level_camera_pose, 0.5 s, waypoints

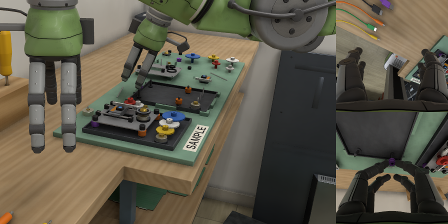R -65 311 908, -34 94 5, -13 0 -99, 12, tips 18 -13 146, 18 15 146, -18 10 145, -18 -11 145. L -136 232 498, 0 100 0, -15 0 99, 126, tips 18 74 147, 18 -74 147, -18 -74 147, -18 74 147. Base. Camera 374, 2 40 92, 100 -6 0
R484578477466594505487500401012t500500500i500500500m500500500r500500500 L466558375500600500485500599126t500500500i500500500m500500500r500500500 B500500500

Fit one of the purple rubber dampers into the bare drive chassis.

R484579477466594502487497401000t500502499i500496499
